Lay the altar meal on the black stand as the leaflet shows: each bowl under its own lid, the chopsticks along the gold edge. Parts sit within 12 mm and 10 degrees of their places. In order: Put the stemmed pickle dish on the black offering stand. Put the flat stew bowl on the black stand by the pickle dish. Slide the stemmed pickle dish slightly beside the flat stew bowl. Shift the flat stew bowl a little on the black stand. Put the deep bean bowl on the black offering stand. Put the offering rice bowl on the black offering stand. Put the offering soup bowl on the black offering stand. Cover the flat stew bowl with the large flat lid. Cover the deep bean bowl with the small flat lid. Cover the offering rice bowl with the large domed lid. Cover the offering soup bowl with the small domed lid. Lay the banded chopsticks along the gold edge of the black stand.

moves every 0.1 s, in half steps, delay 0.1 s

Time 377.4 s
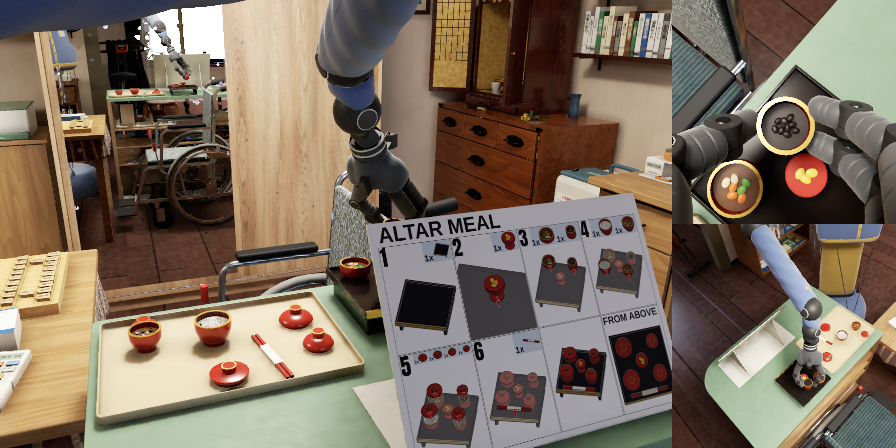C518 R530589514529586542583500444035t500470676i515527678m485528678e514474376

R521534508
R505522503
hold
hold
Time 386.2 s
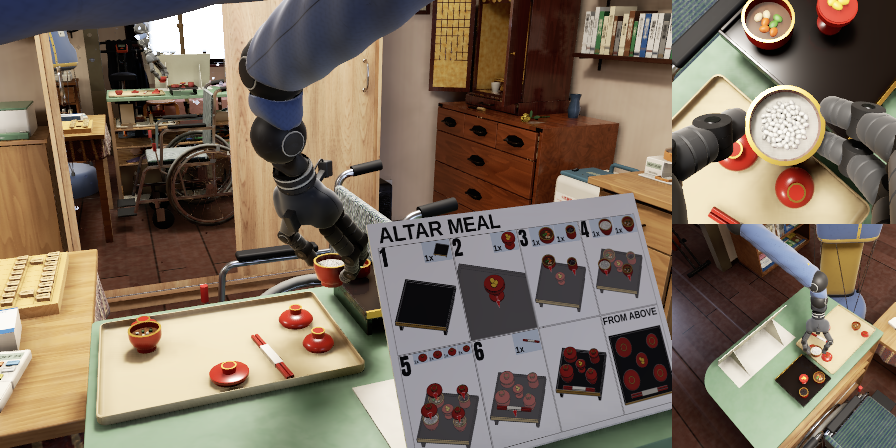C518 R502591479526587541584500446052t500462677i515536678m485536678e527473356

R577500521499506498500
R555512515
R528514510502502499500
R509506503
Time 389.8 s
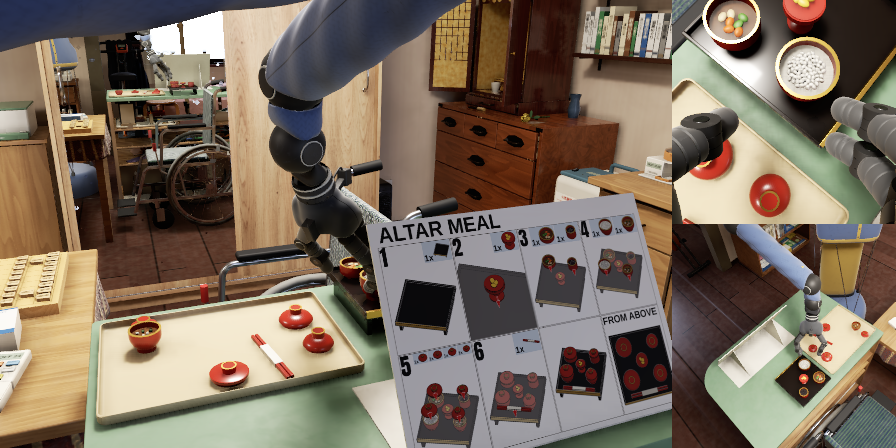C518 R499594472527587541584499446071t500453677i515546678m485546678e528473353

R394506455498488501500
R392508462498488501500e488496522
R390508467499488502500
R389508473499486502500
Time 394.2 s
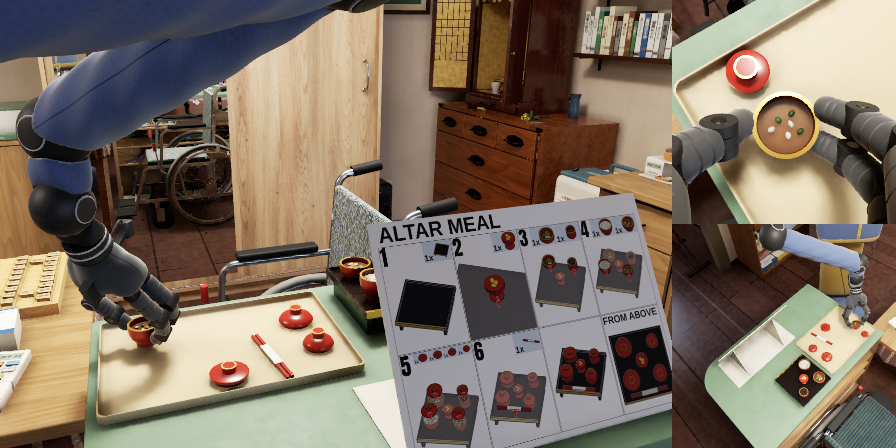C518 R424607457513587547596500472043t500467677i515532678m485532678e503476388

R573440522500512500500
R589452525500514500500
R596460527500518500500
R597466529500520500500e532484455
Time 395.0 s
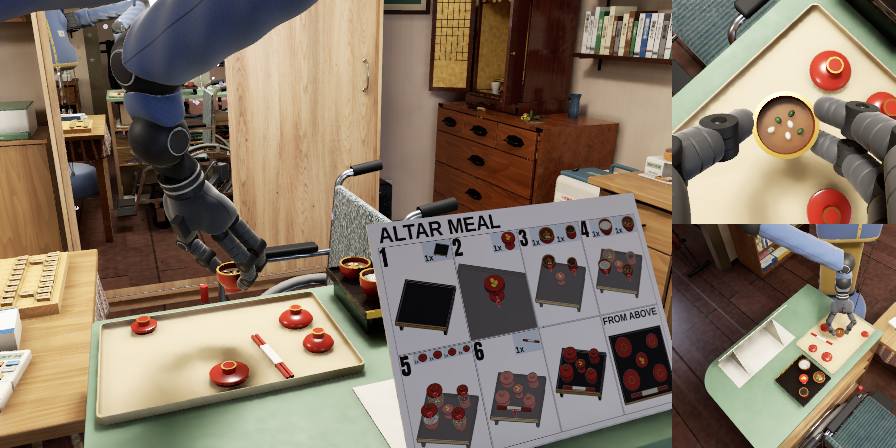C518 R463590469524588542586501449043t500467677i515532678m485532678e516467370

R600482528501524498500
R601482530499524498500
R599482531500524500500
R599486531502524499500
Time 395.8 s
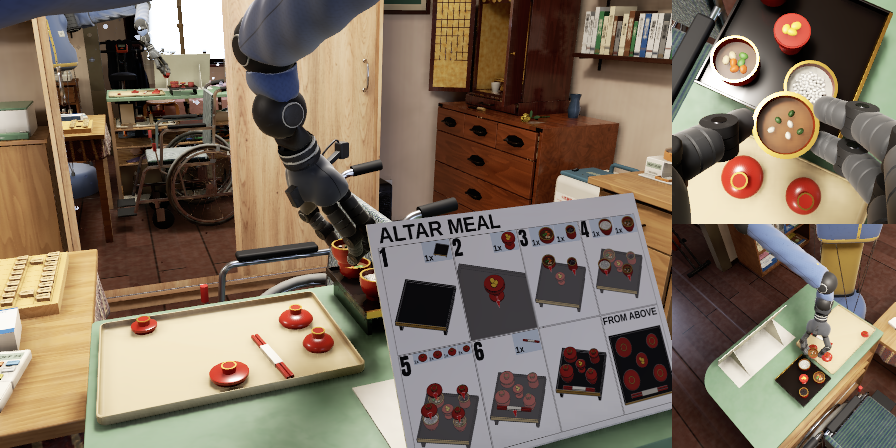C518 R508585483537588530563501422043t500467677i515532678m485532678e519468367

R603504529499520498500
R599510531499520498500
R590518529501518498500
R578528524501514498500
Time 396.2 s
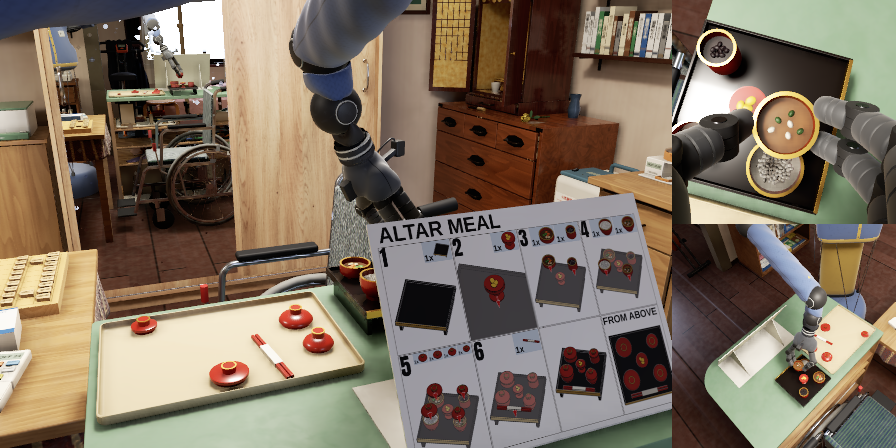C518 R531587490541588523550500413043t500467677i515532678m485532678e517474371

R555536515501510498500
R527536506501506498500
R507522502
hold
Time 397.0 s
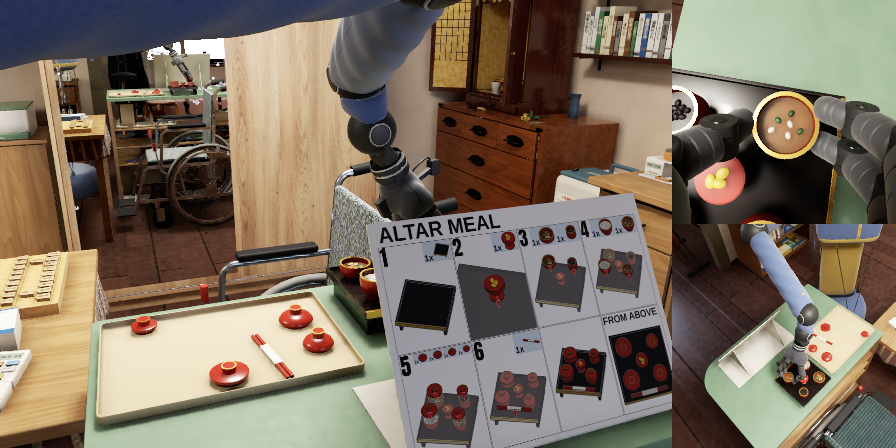C518 R542595493543588521544500410043t500467677i515532678m485532678e516480375

R496534501
R496522499
R495512497
R497502497
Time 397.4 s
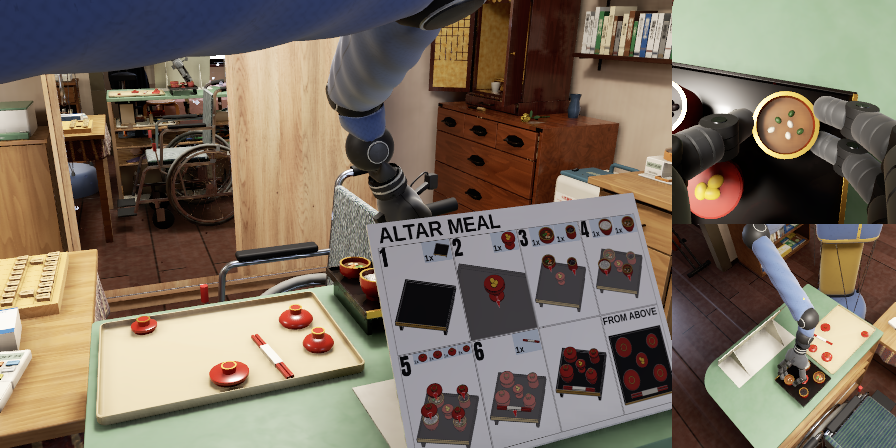C518 R541602494544587521544500410043t500467677i515532678m485532678e516484376

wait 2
Rt500506499i500495500m500495499
Rt500502500i500498500m500498500
Rt500499500i500501500m500501500
Rt500498500i500502500m500502500
Rt500497500i500503500m500504500
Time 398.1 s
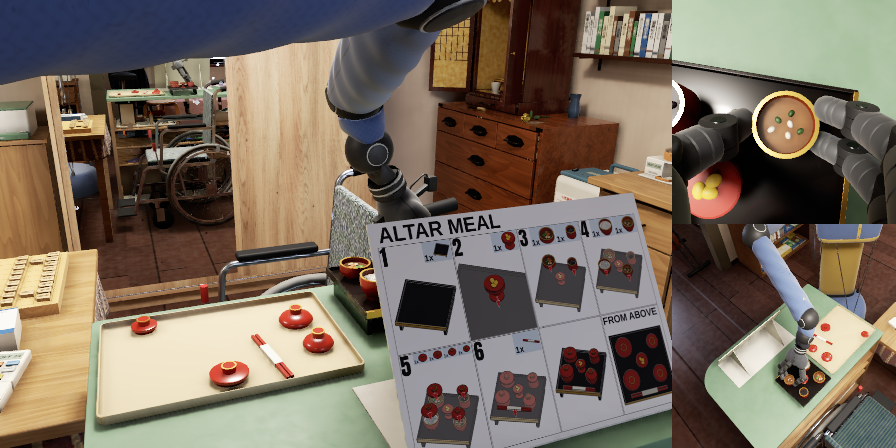C518 R541602493544587522544500410045t500465677i515533678m485532678e516484376

Rt500496500i500504500m500505500
Rt500492500i500507500m500508500
Rt500494500
hold
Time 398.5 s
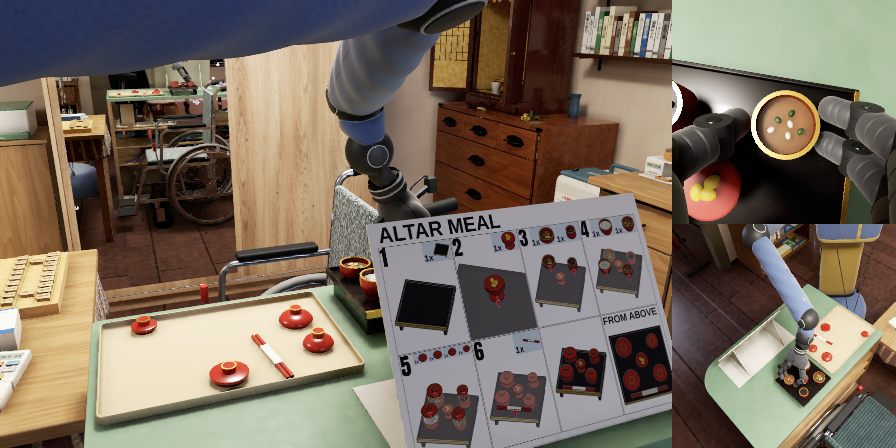C518 R541603493544587522544500410056t500460677i515538678m485539678e516484376

Ri500502500
R498494501
R498482501
R498466499i500501500
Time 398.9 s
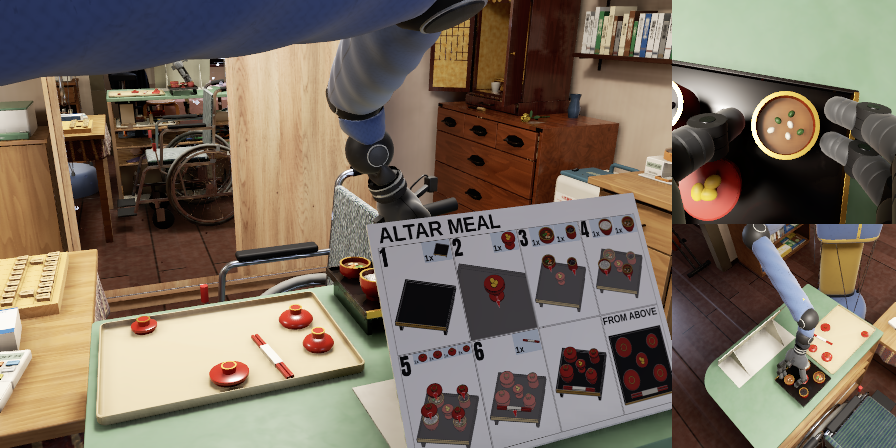C518 R542602493544587522544500410061t500458677i515541678m485541678e516483375

R495450497e496476501
R490440495
R485432492
R482436489
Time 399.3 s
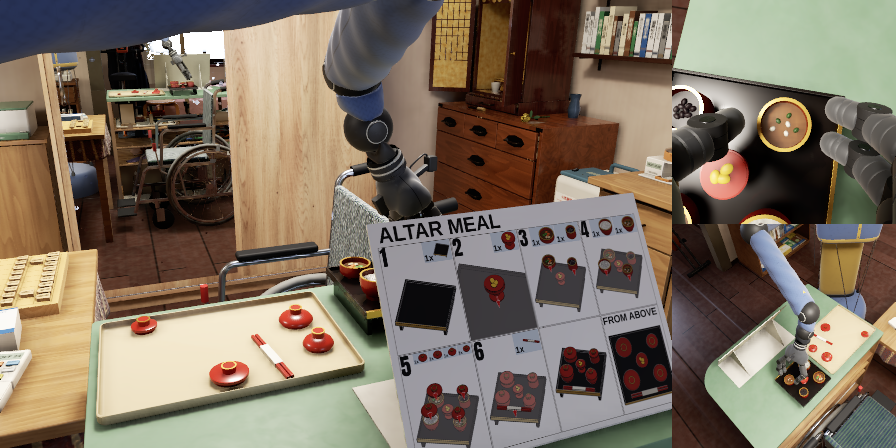C518 R540590492544587522544500410061t500457677i515541678m485541678e516476373

R482444489
R484458490
R490476495
hold
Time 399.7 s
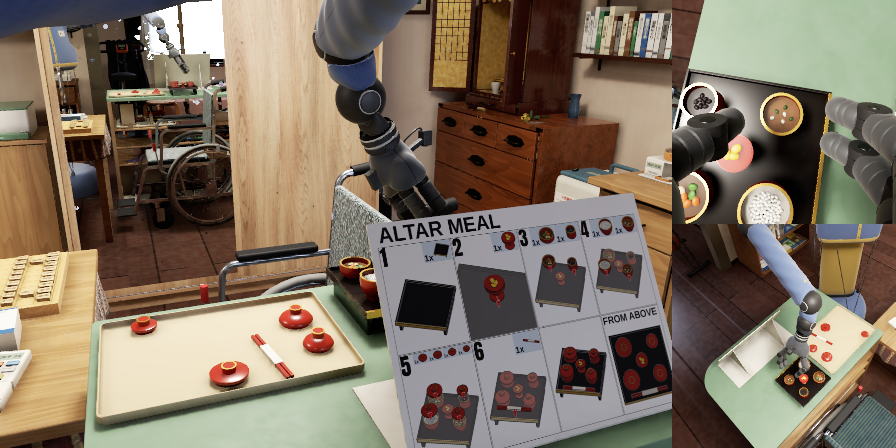C518 R537581490544587522544500410061t500457677i515541678m485541678e517471371

hold
R498496501
Rt500499500
Rt500492502i500507502m500507502
Rt500479504i500519503m500519503
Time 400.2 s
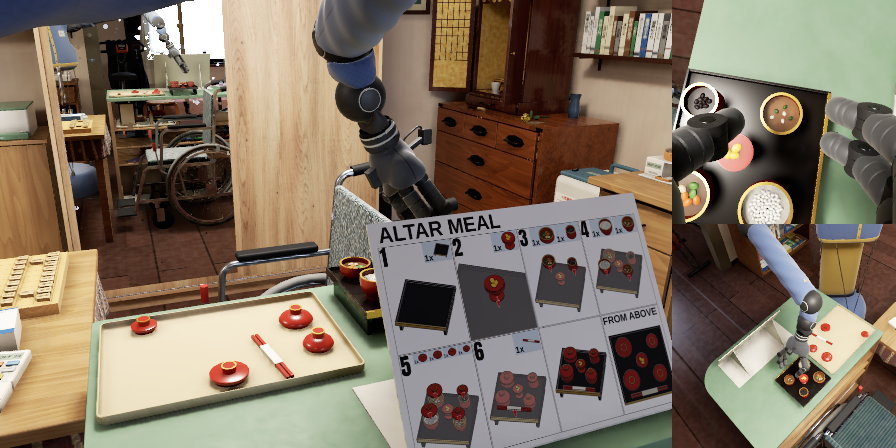C518 R538581491544587522544500410062t500457677i515541678m485541678e517471371

Rt500460502i500536502m500536502
Rt500462499i500537499m500537499
Rt500473497
Rt500487497i500517497m500517497
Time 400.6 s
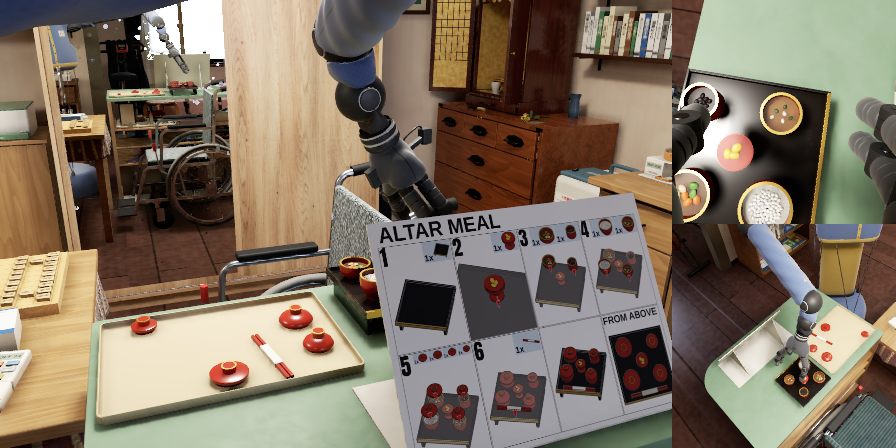C518 R538581491544587522544500410138t500417680i515578681m485578681e517471371

Rt500492498i500509498m500509498
Rt500496498
R493498498t500503499i500497499m500497499
R482502489500498500500t500513500i500489500m500489500
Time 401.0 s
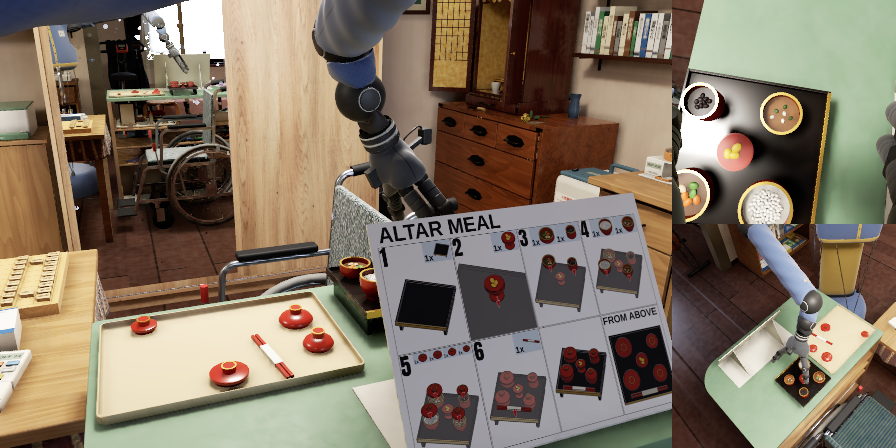C518 R537581491544587522544500410152t500407677i515590678m485590678e517471371

R466508479498494499500i500489500m500489500
R448514468498488499500t500511500i500489500m500489500
R433518460498482499500t500508499i500489499m500490499
R425522452497478497500t500506499i500489499m500490499e517500474
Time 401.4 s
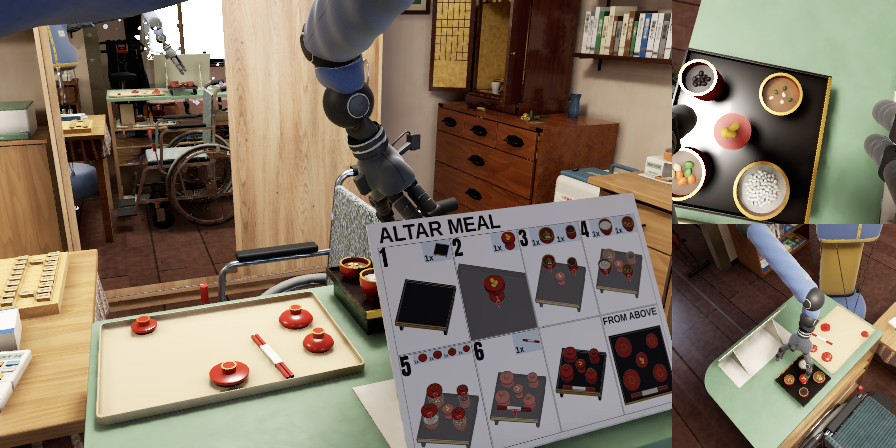C518 R529584485543587523550499413132t500422677i515576679m485576679e519471367

R417526448495474497500t500505500i500489500m500489500e515498474
R415526446493470498500t500506500i500488500m500488500e516504476
R414526444493468498500t500508500i500487500m500488500e516504476
R414528444495468497500t500509500i500488500m500488500e516506476
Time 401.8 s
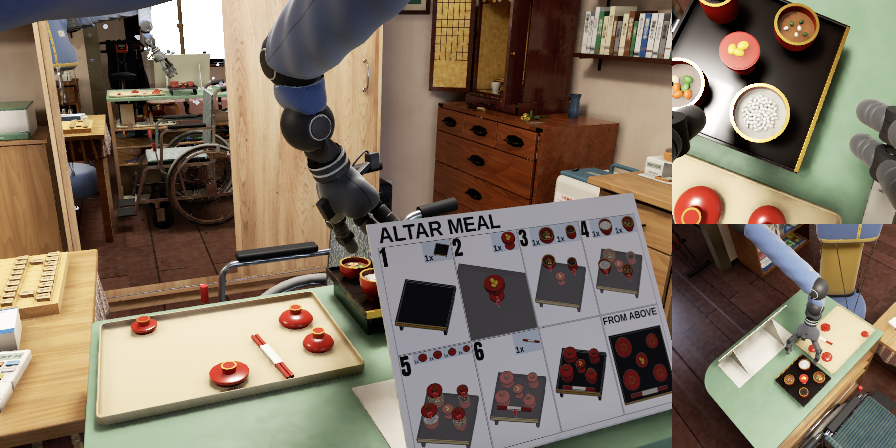C518 R512590474541587529566494425110t500429677i515562678m485562678e523469362

R414528444495466497500t500509500i500488500m500488500e511506482
R415526446493466498500t500509500i500488496m500488498
R415524446493466498500t500509500i500488492m500488493
R415524446493466498500t500509500i500487485m500488487
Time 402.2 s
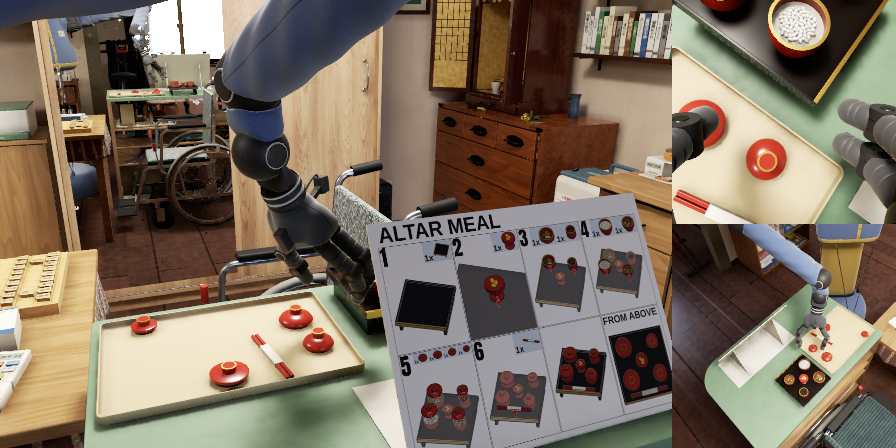C518 R494596462535587536583489445085t500440677i515546676m485548677e525470358

R415524446493468498500t500509500i500488486m500488485
R415524446495470497500t500510497i500489490m500489489
R415522446495472497500t500512491i500490496m500490494e501510504
R420516449495476497500t500512486i500491499m500491498e497504509
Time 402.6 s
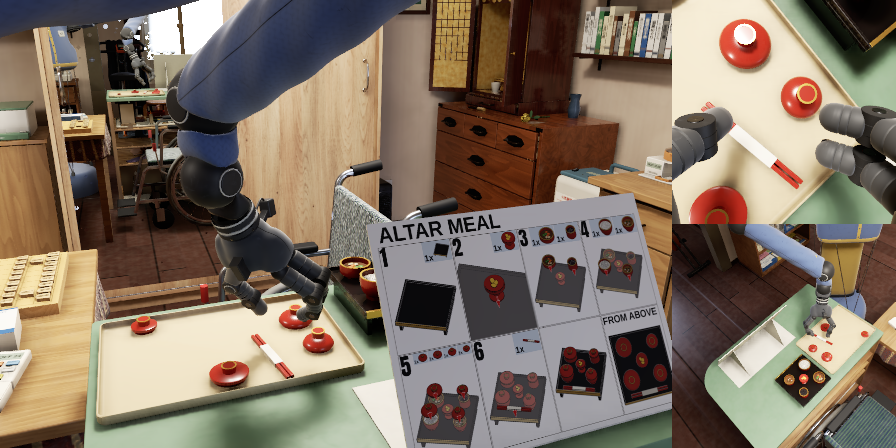C518 R476602451529587540593485466058t500452675i515531661m485532661e525472359

R428512455496480499500t500512485i500494499e492506515
R440508462496484499500t500510490m500495500
R456502472498490501500t500508495
R474500485498494501500t500507499i500499500
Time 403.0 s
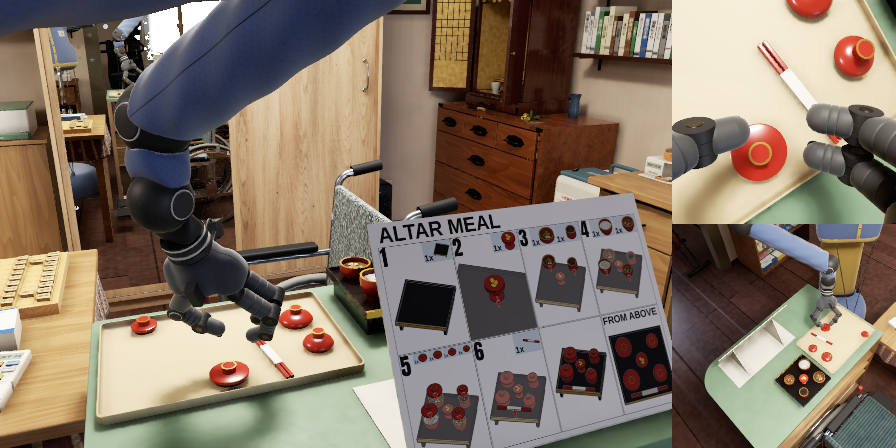C518 R462605441524588541596483480035t500467659i515524660m485524660e523472363

Rt500506500
Rt500505500
Rt500504499m500499499
R498500499t500499500m500500499
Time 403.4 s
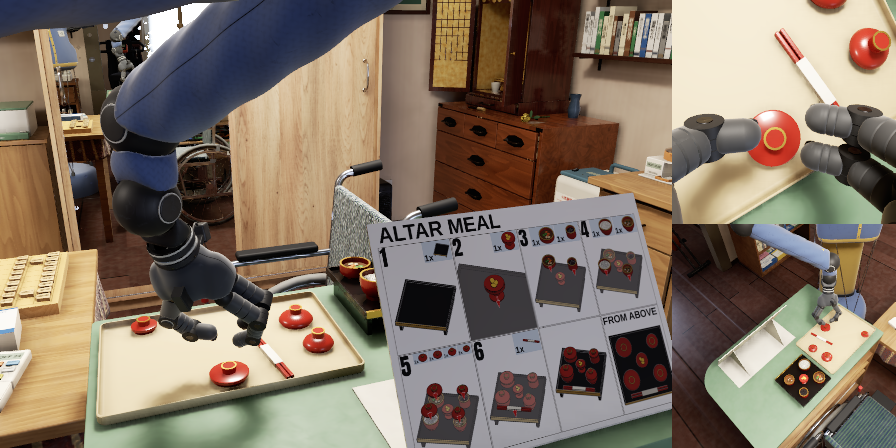C518 R461605440523588541597483481027t500474659i515524660m485523660e522472363

R500512500t500501500
R500528500m500501500
R500538500
R499538498
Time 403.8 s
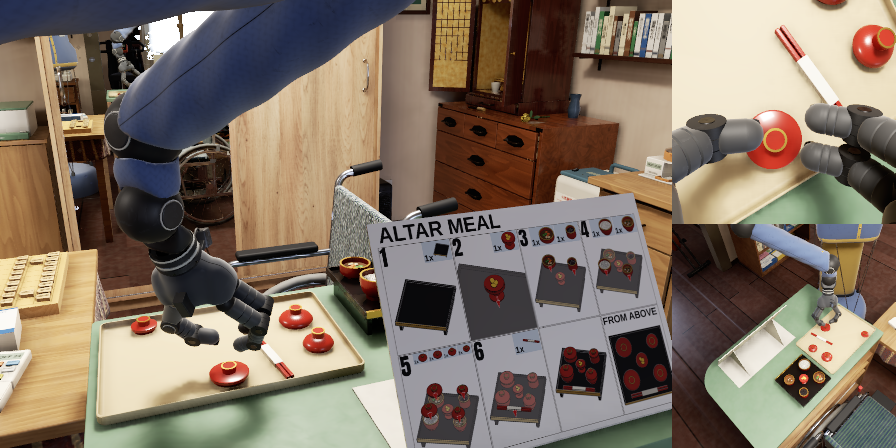C518 R461610440523588541597483481026t500475659i515524660m485523660e523476364

R499530498502500499500
R498522499e502520501
R496510499
hold
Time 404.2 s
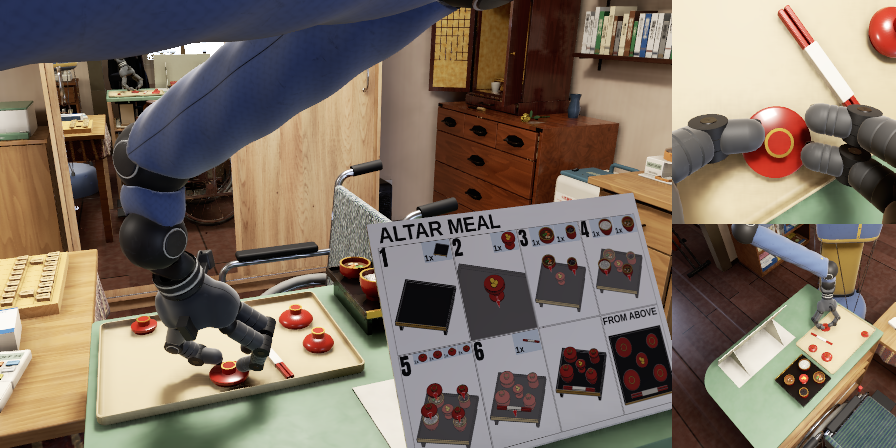C518 R461617441523588541597483481026t500475659i515524660m485524660e523480365

R498498499
hold
Rt500504500i500496500m500496500
Rt500505500i500495500
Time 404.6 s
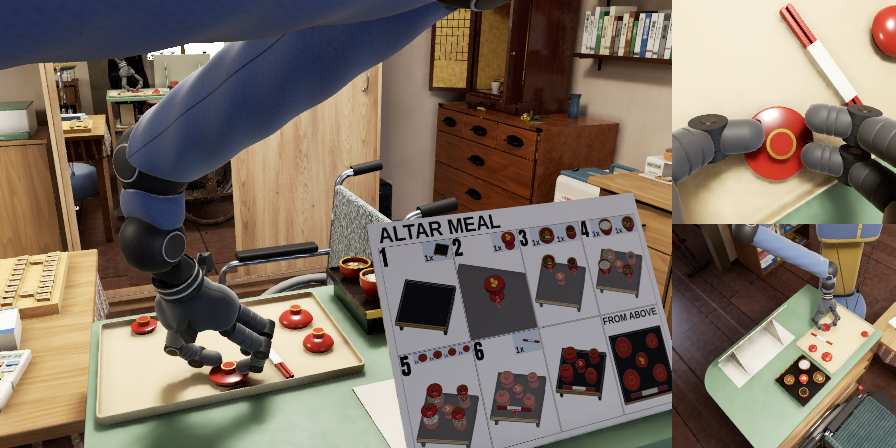C518 R461617440523588542597483481026t500475659i515523660m485524660e523480365

Rm500495500
Rt500503500i500495500m500495500
Rt500503500i500495500m500496500
Rt500503500i500495500m500495500
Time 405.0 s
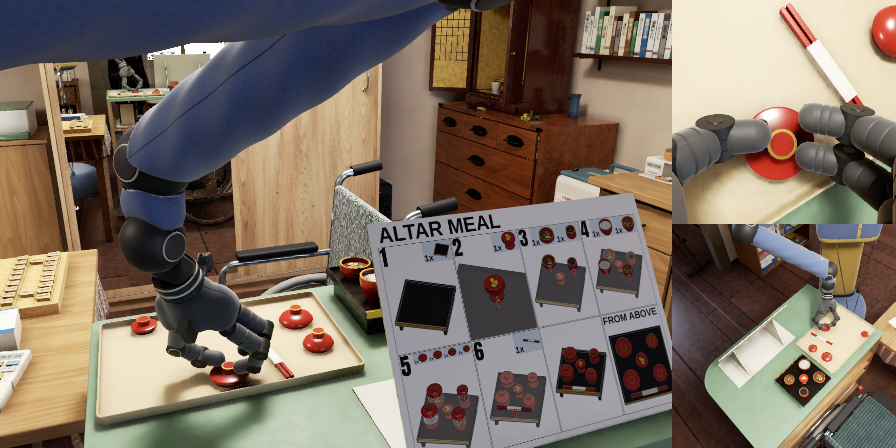C518 R461617440523588542597483481016t500480659i515518660m485518660e523480365

Rt500498500i500495500m500501500
Ri500495500m500501500
Ri500495500
Ri500495500
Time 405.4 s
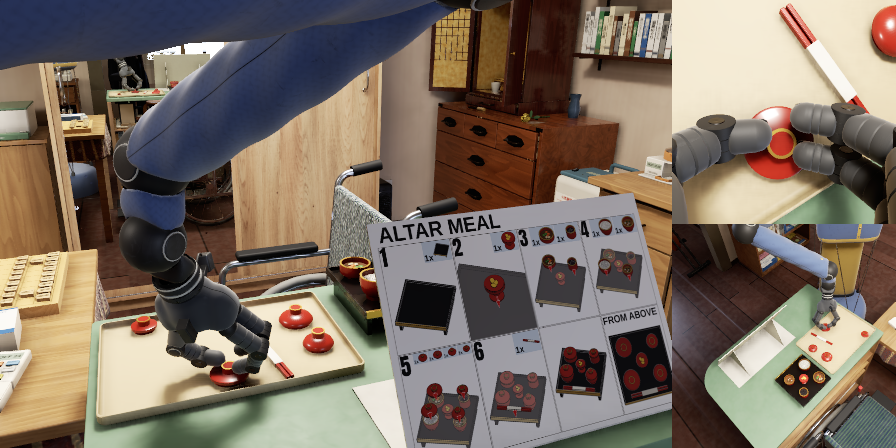C518 R461617440523588542597483481014t500479659i515512660m485518660e523480365

Rt500502500i500499500
Rt500504499i500500499m500498499
Rt500505500i500498500m500497500
Rt500503500m500498500
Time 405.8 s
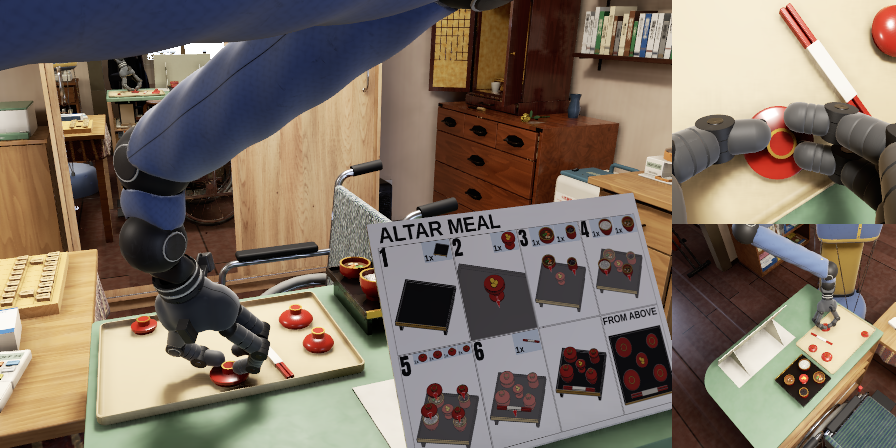C518 R461617440523588542597483481011t500481659i515509659m485518660e523480365

Rt500502499i500499500m500499499
Rt500502498i500499499m500497498
hold
Rt500503498i500498499m500496498
Rm500496499
hold
Rt500503499
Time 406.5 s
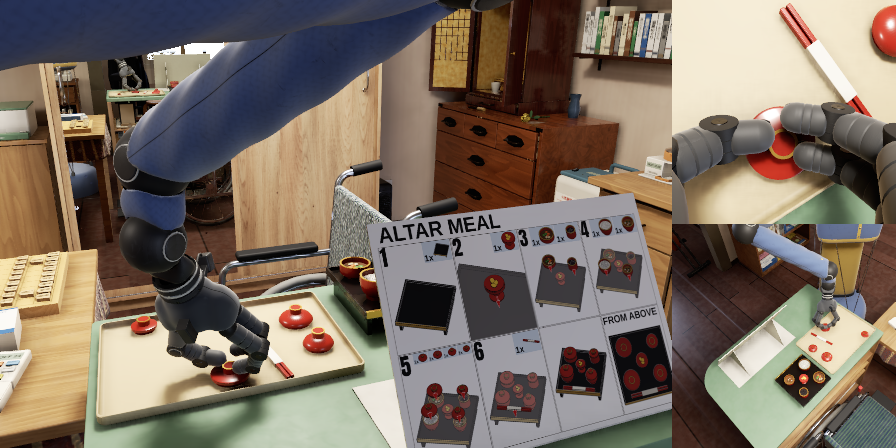C518 R461617440523588542597483481008t500482658i515506659m485518660e523480365

R498494499
R498478501
R501462504
R513452523
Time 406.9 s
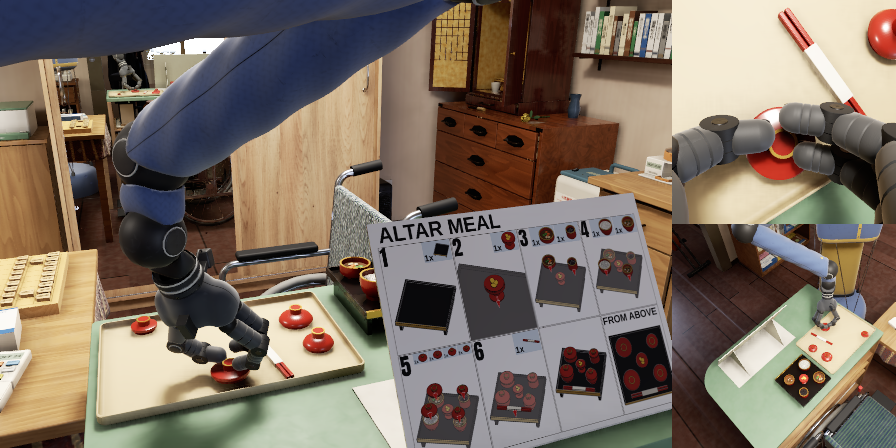C518 R462613441523588542597483481007t500482659i515506659m485518660e523478364

R528450544
R544452562
R551456572e502478487
R555460577e498482494
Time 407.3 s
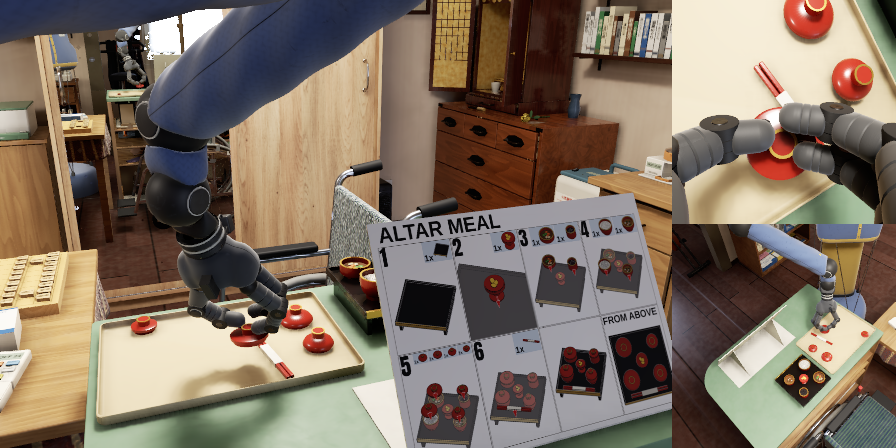C518 R470603453523588541597483481007t500482659i515506659m485518660e524472361

R555462579e499490496
R555466577e498496501
R557468577
R557470579
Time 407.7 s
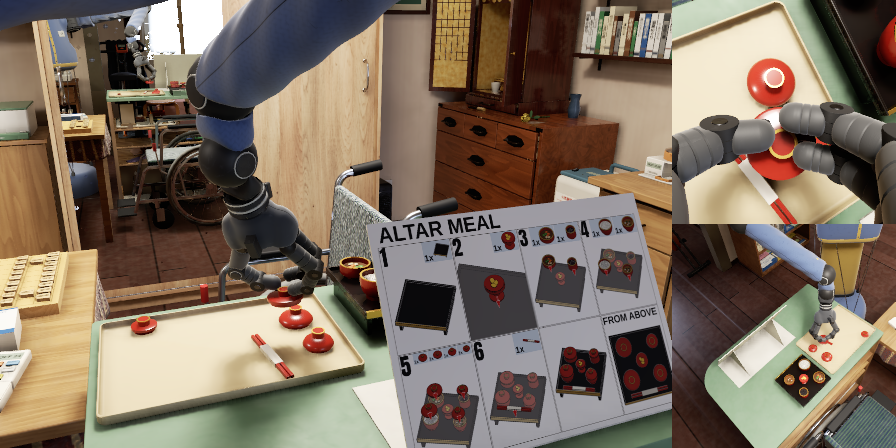C518 R483596471523588541597483481007t500482659i515506659m485518660e523469361

R557474579
R558474581
R557476579501502498500e483504528
R554484574e481508533
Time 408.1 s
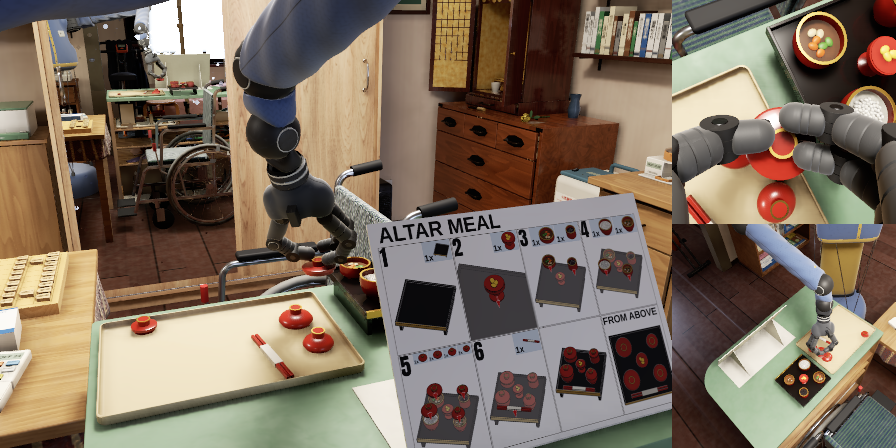C518 R496591488523588541597483481007t500482659i515506659m485518660e520469366

R547490567e484516530
R536502550e489520524
R522510533e491520519
R511510515e495516512
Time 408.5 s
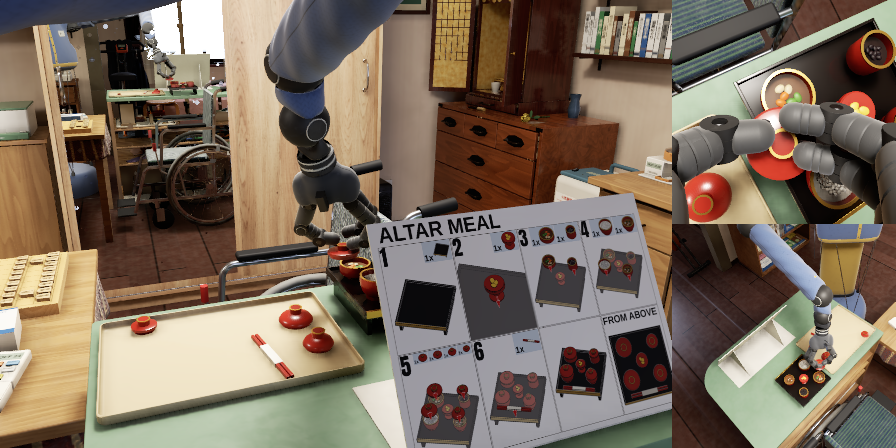C518 R504592500524588540597483481007t500482659i515506659m485518660e517472371

R501502504
R496496499502500499500
hold
R498498501
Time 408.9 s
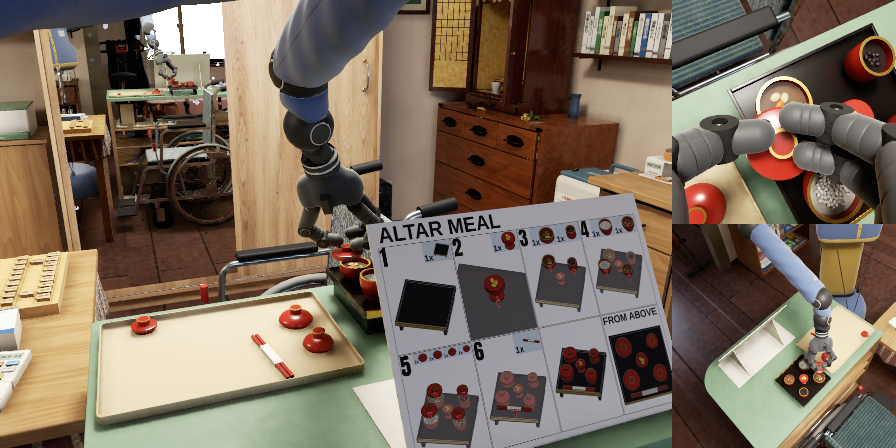C518 R505593501524588541597483480007t500482659i515506659m485518660e517472371

R503500510499500504500
R508502520498500509500
R512502526497500511500
R511502524497500511500
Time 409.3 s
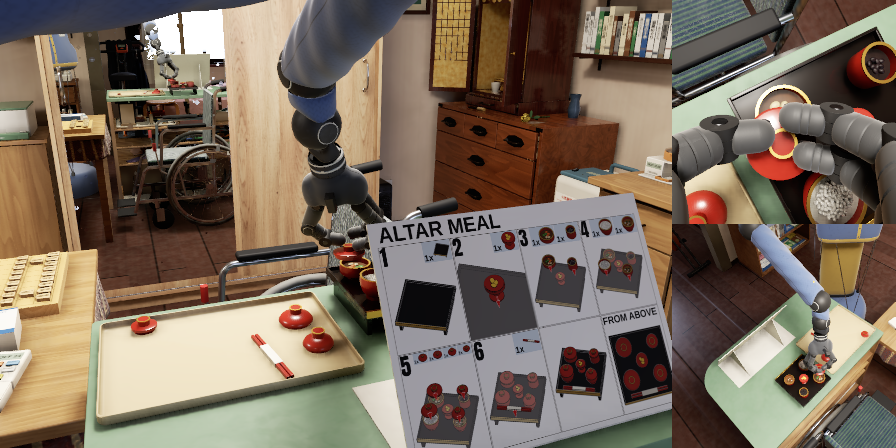C518 R506594505519590540597488481007t500482659i515506659m485518660e516474373

R510504520497500511500
R507508517498500509500
R505510511500500506500
R502512506
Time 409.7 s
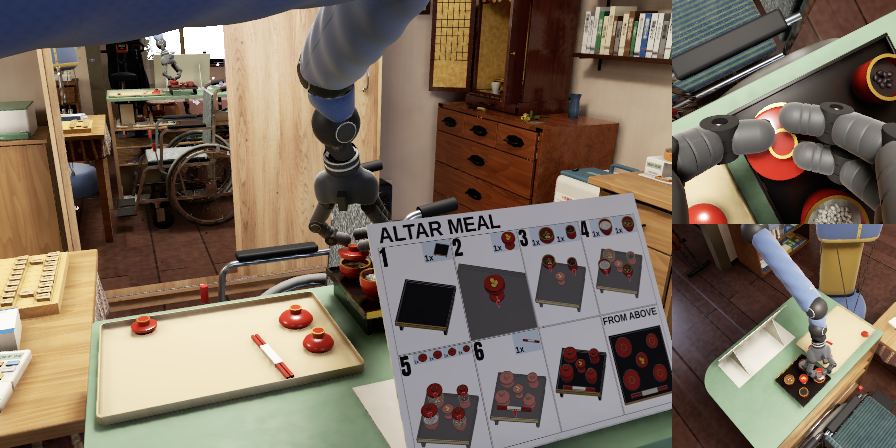C518 R509596508513592538598494481007t500482659i515506659m485518660e515478375

R499510502498500501500
R499508502498500501500
R501504504
R501502504
